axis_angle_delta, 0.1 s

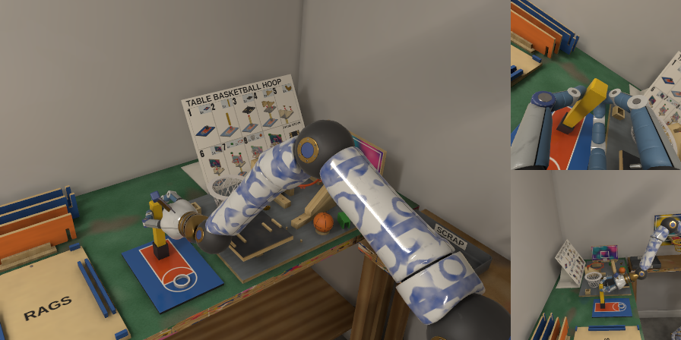R 779 159 953, 95 11 -30, 12 -99 2, 13, tips 0 -23 146, 8 8 143, -4 9 141. Base. Camera -142 467 1657, 72 -45 -53, -53 -85 1

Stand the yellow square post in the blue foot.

position: 0.0 0.0 0.0; rotation: -0.35 0.94 0.07 0.1; gripper: 1.6; thumb: 0.1 3.6 -2.3; index: -1.4 -2.6 -1.8; middle: -0.3 -2.4 -0.6
base: 0.0 0.0 0.0
